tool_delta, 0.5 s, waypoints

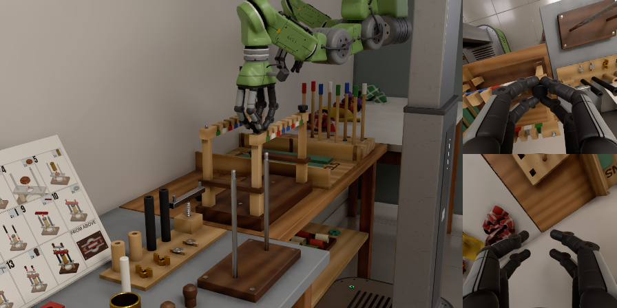R 234 264 2264, -3 100 -2, -90 -3 -44, 33, tips 18 -25 147, 18 25 147, -18 24 146, -18 -25 147. L 55 278 1287, 0 100 0, -71 0 -71, 1, tips 19 8 146, 18 -9 146, -18 -7 146, -18 8 146. Base. Camera 1301, 0 26 96, 100 2 0

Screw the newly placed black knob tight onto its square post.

R500500500500500500499t500499500i500500500m500499501r500501500 L500500501500500624499t499500500i500501500m500499501r500499500
